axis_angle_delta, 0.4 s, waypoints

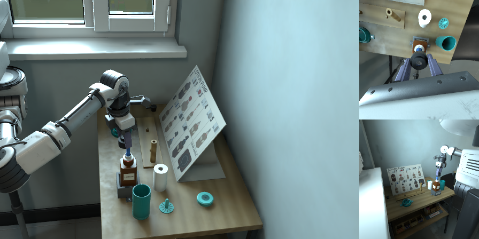R 612 -94 237, 13 7 -99, 46 -89 0, 42. Base. Camera 630 -1057 1034, 13 80 -59, 99 -10 8

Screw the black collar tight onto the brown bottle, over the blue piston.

position: 1.0 0.3 -0.9; rotation: 0.01 0.01 1.00 4.9; gripper: 3.6
base: 0.0 0.0 0.0
